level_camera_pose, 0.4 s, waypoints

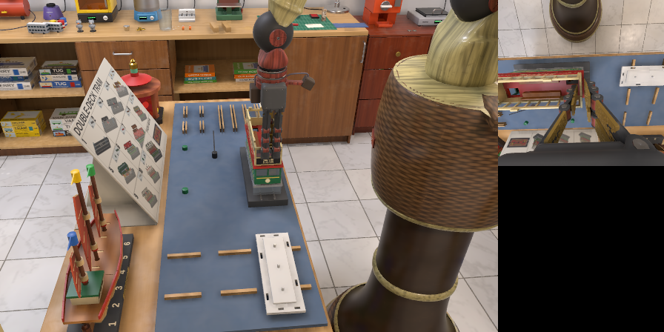R 55 551 896, 1 100 0, 11 0 -99, 14. Base. Camera 711, 1 56 83, 100 -1 0
R514638474501600500511500401014 B500500500

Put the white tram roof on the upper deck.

R514629474501600500511500401054
